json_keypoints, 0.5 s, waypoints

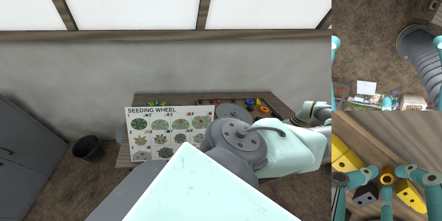R -206 -735 859, 0 0 -100, 62 78 0, 31, tips 0 -23 147, 20 12 146, -20 12 147. L 496 188 1209, 0 0 -100, 0 -100 0, 142, tips 0 82 147, 71 -41 147, -71 -41 147. Base. Head -50 46. Camera 74 -64 1443, 45 -53 -72, -77 -64 0
{"right": {"points": [-205.1, -734.5, 979.3, -221.3, -754.5, 859.3, -189.8, -714.8, 859.2], "thumb": [0.0, -23.3, 146.5], "index": [20.1, 11.5, 146.5], "middle": [-20.4, 11.8, 146.7]}, "left": {"points": [496.2, 188.2, 1328.9, 496.1, 107.2, 1208.8, 496.1, 269.3, 1208.9], "thumb": [0.0, 82.0, 146.6], "index": [71.1, -41.1, 146.5], "middle": [-71.1, -41.0, 146.5]}, "base": [0.0, 0.0, 0.000], "head": [-0.873, 0.802]}

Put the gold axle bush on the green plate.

{"right": {"points": [-205.4, -734.3, 978.8, -218.1, -749.8, 858.9, -193.8, -719.2, 858.7], "thumb": [0.0, -16.5, 146.5], "index": [15.0, 8.8, 146.5], "middle": [-14.2, 8.1, 146.8]}, "left": {"points": [496.2, 188.7, 1328.8, 496.2, 107.6, 1208.8, 496.2, 269.7, 1208.8]}, "base": [0.0, -0.1, 0.000]}
